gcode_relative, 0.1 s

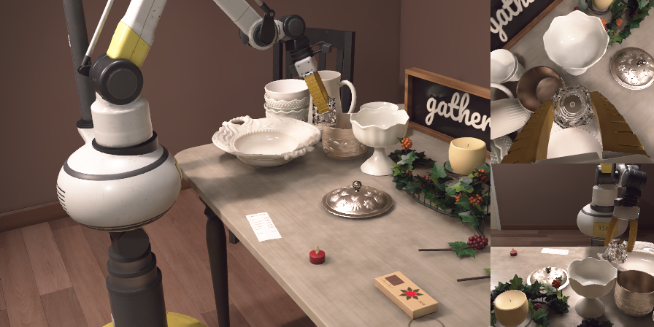R 631 -32 185, 31 -20 -93, -51 -86 1, 66. Camera -337 -1812 867, 34 86 -39, 92 -39 -7

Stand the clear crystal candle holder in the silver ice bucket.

G91 G1 X20.0 Y11.8 Z-2.9 A0.1 B0.0 C2.0 S53.5
